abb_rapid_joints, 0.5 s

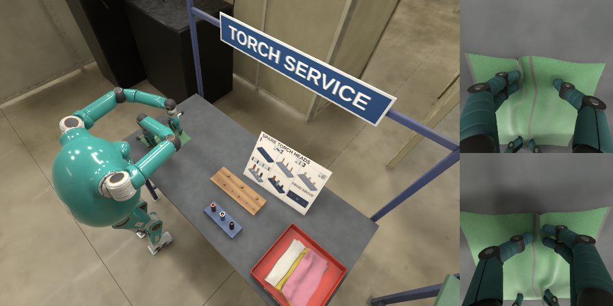R joints 93 11 -82 87 83 -81 6, 348 128 867, 0 1 -100, 2 100 1, 14, tips 0 -14 141, 12 17 144, -12 17 144. L joints 87 39 -80 76 -91 78 -37, 530 108 868, -1 -2 -100, -2 -100 2, 53, tips 0 36 145, 12 -33 146, -12 -36 146. Torso joints 482. Base. Camera 0 -933 2166, 41 41 -82, 71 -71 0
T_ROB_R: MoveAbsJ [92.6,11.0,-81.7,87.0,82.6,-81.0,5.9], vmax, fine, tool0;
T_ROB_R: g_MoveTo 13.5;
T_ROB_R: Set_thumb [0.0,-13.6,141.1];
T_ROB_R: Set_index [11.5,17.2,143.9];
T_ROB_R: Set_middle [-11.5,16.9,143.7];
T_ROB_L: MoveAbsJ [86.5,39.3,-80.3,75.9,-90.8,77.8,-37.0], vmax, fine, tool0;
T_ROB_L: g_MoveTo 53.4;
T_ROB_L: Set_thumb [0.0,36.0,145.3];
T_ROB_L: Set_index [11.5,-32.7,146.4];
T_ROB_L: Set_middle [-11.5,-36.3,146.5];
Set_torso [481.9];
Set_base [0.0,0.0,0.0];

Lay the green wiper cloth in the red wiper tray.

T_ROB_R: MoveAbsJ [92.6,11.0,-81.7,86.9,82.6,-81.0,5.9], vmax, fine, tool0;
T_ROB_R: g_MoveTo 32.9;
T_ROB_R: Set_thumb [0.0,-26.3,145.4];
T_ROB_R: Set_index [11.5,24.4,146.9];
T_ROB_R: Set_middle [-11.5,25.2,146.4];
T_ROB_L: MoveAbsJ [86.3,40.0,-80.3,76.3,-90.7,77.8,-37.2], vmax, fine, tool0;
T_ROB_L: g_MoveTo 29.8;
T_ROB_L: Set_thumb [0.0,24.0,143.7];
T_ROB_L: Set_index [11.5,-23.2,145.2];
T_ROB_L: Set_middle [-11.5,-26.4,145.2];
